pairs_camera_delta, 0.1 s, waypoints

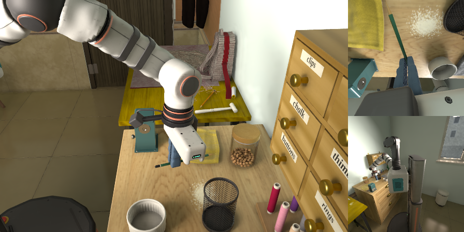R 0 102 675, -7 83 55, 36 53 -76, 5. Camera 533, -2 -83 -56

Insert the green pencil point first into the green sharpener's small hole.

position x=-45 y=+4 z=-22 rotation rx=+6.9 ry=-42.7 rz=-14.2 grip=-5
